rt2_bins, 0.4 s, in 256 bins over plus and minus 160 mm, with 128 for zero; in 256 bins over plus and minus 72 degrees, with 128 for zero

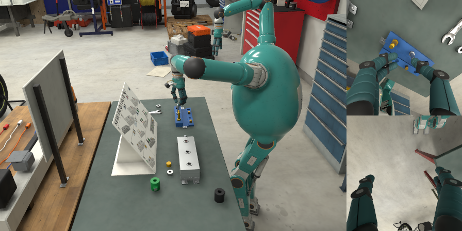R 324 -298 258, 0 0 -100, 0 100 0, 126, tips 0 -75 146, 12 74 147, -12 74 147. L 394 247 121, -1 2 -100, 84 -54 -2, 28, tips 0 23 146, 12 -22 147, -12 -22 147. Base. Camera -147 1553 830, 35 -80 -49, -92 -38 -4

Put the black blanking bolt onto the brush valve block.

0 128 128 128 128 128 128 0 128 128 128 128 128 128 128 128 128 161 64 106 126 127 104 197 128 128 128 128 128 128 128 128 128 128 128 128
